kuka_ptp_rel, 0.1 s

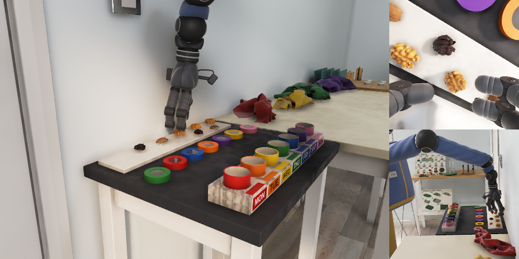R joints 108 7 -120 83 -58 17 30, 862 106 35, 8 9 -99, -74 67 0, 46, tips 0 -35 159, 15 33 160, -15 33 160. Torso joints 566. Camera 122 525 274, 81 -51 -28, -53 -85 1

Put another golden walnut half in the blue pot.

PTP_REL {A1 -0.20, A2 0.00, A3 -0.05, A4 -0.05, A5 0.09, A6 -0.16, A7 -0.04}
GRIP(39.0)
SET_thumb({thumb_x 0.0, thumb_y 1.0, thumb_z 0.0})
SET_index({index_x 0.0, index_y -1.0, index_z 0.0})
